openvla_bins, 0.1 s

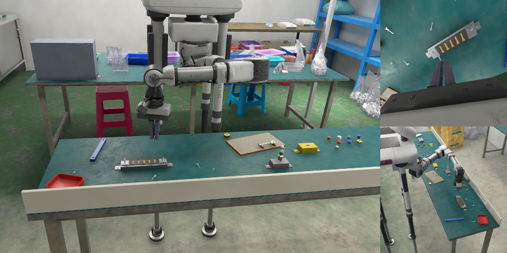R -130 33 1121, -4 90 43, -99 -9 11, 6. Base. Camera 1502, 4 -90 -44

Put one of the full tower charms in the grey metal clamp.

128 128 128 128 128 128 10 128 128 128
